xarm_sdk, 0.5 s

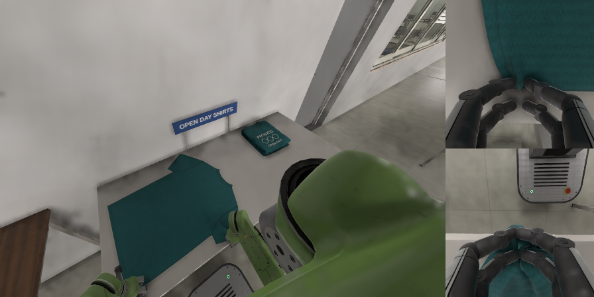R 225 -213 812, 0 0 -100, -1 100 0, 0, tips 18 -8 142, 18 2 140, -18 8 143, -18 -8 142. L 302 250 814, 0 0 -100, 0 -100 0, 10, tips 18 13 145, 18 -13 144, -18 -11 145, -18 12 145. Base. Head -34 46. Camera 96 -46 1679, 58 -39 -72, -57 -82 0
right.set_servo_cartesian([225.0, -213.1, 812.4, -180.0, 0.2, -179.5])
right.set_gripper_position(0)
right.move_thumb(18.4, -8.0, 142.2)
right.move_index(18.4, 2.0, 139.7)
right.move_middle(-18.4, 8.2, 142.5)
right.move_ring(-18.4, -8.0, 142.5)
left.set_servo_cartesian([301.8, 250.0, 814.2, 180.0, -0.3, 0.0])
left.set_gripper_position(67)
left.move_thumb(18.4, 13.4, 144.8)
left.move_index(18.4, -12.6, 144.5)
left.move_middle(-18.4, -11.5, 144.7)
left.move_ring(-18.4, 11.6, 144.7)
base.move(0.0, 0.0, 0.0)
head.move(-34.5, 45.8)

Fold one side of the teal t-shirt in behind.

right.set_servo_cartesian([225.1, -215.2, 812.7, -179.9, 0.1, -179.5])
right.move_thumb(18.4, -2.3, 141.1)
right.move_index(18.4, -5.4, 138.4)
right.move_middle(-18.4, -4.0, 138.3)
right.move_ring(-18.4, 4.7, 138.2)
left.set_servo_cartesian([301.6, 244.8, 812.3, 179.9, -0.1, 0.0])
left.set_gripper_position(0)
left.move_thumb(18.4, -15.8, 129.3)
left.move_index(18.4, 27.3, 119.0)
left.move_middle(-18.4, 27.1, 120.0)
left.move_ring(-18.4, -27.0, 119.9)
